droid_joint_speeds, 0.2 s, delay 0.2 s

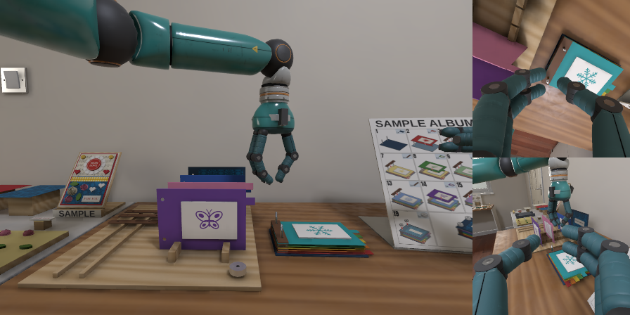R joints 90 22 1 28 108 -99 4, 636 -15 213, -21 98 0, 98 21 0, 26, tips 0 -22 146, 12 21 146, -12 21 146. L joints 111 65 -78 75 -82 90 2, 605 269 139, 0 1 -100, 83 -55 0, 13, tips 0 16 145, 12 -14 147, -12 -14 147. Torso joints 400. Base. Head 36 4. Camera 173 53 213, 81 58 -8, 58 -81 0

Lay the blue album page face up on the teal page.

[0.00, 0.00, 0.00, -0.01, 0.00, 0.00, 0.00, 0.79, 0.000, 0.000, 0.000, 0.000, 0.000, 0.000, 0.000, 0.000, 0.000, 0.14, 0.20, -0.19, -0.01, 0.14, -0.02, 0.50, 0.90, 0.000, 0.000, 0.000, 0.000, 0.000, 0.000, 0.000, 0.000, 0.000, 0.000, 0.000, 0.000, 0.00, 0.00, 0.00]
